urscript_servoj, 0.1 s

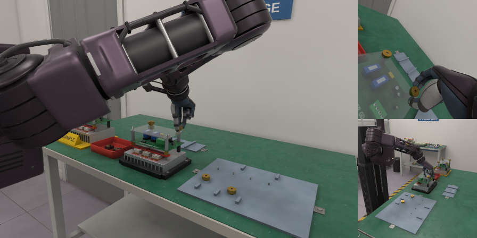R joints 121 36 -125 113 71 -49 70, 520 -79 126, 0 -1 -100, 96 27 -1, 24, tips 12 21 104, 20 58 105, 6 57 105, -8 34 51, -18 33 45. Torso joints 564. Base. Camera -59 -476 324, 80 55 -24, 57 -82 2
servoj([2.1135, 0.6279, -2.1770, 1.9710, 1.2322, -0.8567, 1.2235])
rq_move(180)
set_thumb([0.012, 0.021, 0.104])
set_index([0.020, 0.058, 0.105])
set_middle([0.006, 0.057, 0.105])
set_ring([-0.008, 0.034, 0.051])
set_little([-0.018, 0.033, 0.045])
set_torso([0.564])
set_base([0.000, 0.000, 0.0000])

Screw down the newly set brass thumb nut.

servoj([2.0518, 0.7151, -2.1259, 1.8649, 1.5773, -0.6716, 0.4574])
rq_move(177)
set_thumb([0.012, 0.021, 0.103])
set_middle([0.006, 0.058, 0.105])
set_ring([-0.008, 0.034, 0.052])
set_little([-0.018, 0.033, 0.047])
set_torso([0.565])
set_base([0.000, 0.000, -0.0004])
